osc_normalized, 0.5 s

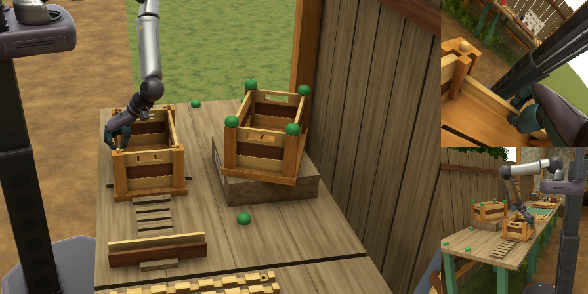R 222 -168 101, -2 7 -100, -96 28 4, 5, tips 15 37 124, 24 56 125, 7 57 125, -10 43 56, -22 42 51. Base. Camera -93 -1647 977, 36 78 -51, 91 -42 1

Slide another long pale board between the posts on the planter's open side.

[0.000, -0.004, -0.193, 0.009, 0.006, 0.000, 1.00, -0.009, -0.062, 0.025, 0.009, 0.037, 0.010, 0.002, 0.026, 0.010, 0.000, 0.000, 0.000, 0.000, 0.000, 0.000, 0.000, 0.000, 0.000]
